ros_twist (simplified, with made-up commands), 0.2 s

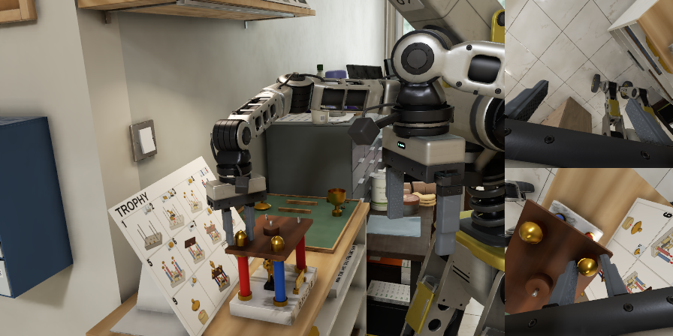R 527 -13 169, -1 0 -100, 97 25 -1, 33. L 342 344 305, 0 0 -100, 0 -100 0, 110. Base. Camera 629 843 535, -15 -96 -25, -98 17 -6

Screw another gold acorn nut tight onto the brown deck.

right_twist: {linear: {x: 0.000, y: 0.000, z: 0.000}, angular: {x: 0.01, y: -0.04, z: 2.12}}
right_gripper: {position: 0.033}
left_twist: {linear: {x: 0.000, y: 0.000, z: 0.000}, angular: {x: 0.00, y: 0.00, z: 0.00}}
left_gripper: {position: 0.110}
cmd_vel: {linear: {x: 0.000, y: 0.000}, angular: {z: 0.00}}
